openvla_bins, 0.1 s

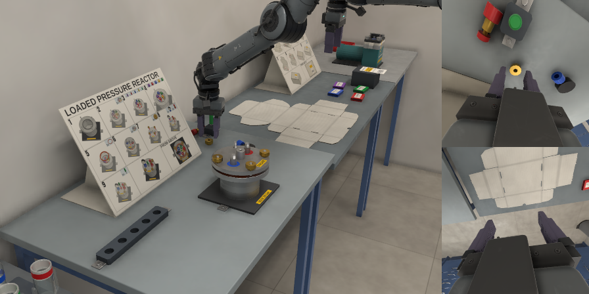R 398 -358 1716, -1 90 43, 46 -38 80, 94. L -40 -47 1604, -1 90 43, 97 12 -22, 40. Base. Camera 1510, 1 -90 -43

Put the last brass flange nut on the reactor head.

128 128 128 128 128 128 255 128 130 129 128 128 128 109 128 128 128
